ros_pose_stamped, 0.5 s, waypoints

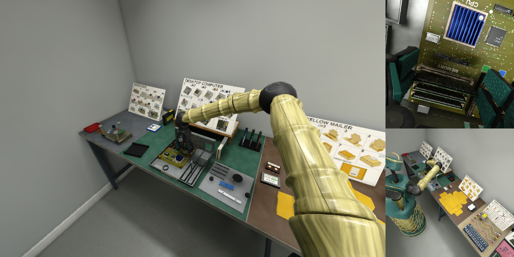R 846 -84 68, 0 1 -100, 62 78 1, 87. Base. Head -10 35. Camera 137 -16 727, 81 -14 -57, -17 -98 0
pose: {position: {x: 0.8464, y: -0.0841, z: 0.0676}, orientation: {x: 0.331, y: 0.944, z: 0.003, w: 0.001}}
gripper: {position: 0.0870}
base: {forward: 0.0000, left: 0.0000, turn_left: 0.000}
head: {pan: -0.174, tilt: 0.612}

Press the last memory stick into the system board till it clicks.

pose: {position: {x: 0.8466, y: -0.0868, z: 0.0502}, orientation: {x: 0.335, y: 0.942, z: 0.002, w: -0.004}}
gripper: {position: 0.0775}
head: {pan: -0.172, tilt: 0.611}
